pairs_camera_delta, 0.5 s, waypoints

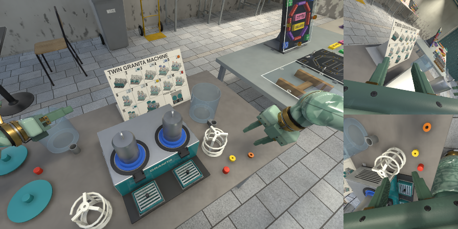R 282 74 561, -38 44 81, 60 79 -14, 45. L -354 -13 531, 50 -46 73, 81 -6 -59, 46. Base. Head 0 49. Camera 656, 0 -66 -75

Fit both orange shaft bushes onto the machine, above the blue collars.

R: position x=+70 y=+18 z=+51 rotation rx=-18.5 ry=+18.3 rz=+17.3 | L: position x=-50 y=+93 z=-15 rotation rx=-28.8 ry=-6.7 rz=-35.7 | base forward=+0 left=+0 turn_left=+0.0 | head pan=-0.1 tilt=+0.0
